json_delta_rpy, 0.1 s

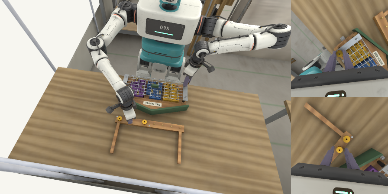R 566 -87 45, 0 0 -100, -81 -58 0, 43. L 288 195 120, 0 0 -100, 91 -41 0, 25. Base. Camera 882 58 878, -49 -9 -87, -24 97 4

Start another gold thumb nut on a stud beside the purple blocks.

{"right": {"position": {"x": 0.0, "y": 0.0, "z": -2.7}, "rotation": {"roll": 0.1, "pitch": -0.2, "yaw": 0.0}}, "left": {"position": {"x": 0.2, "y": 0.1, "z": -3.3}, "grip": 0.00}}
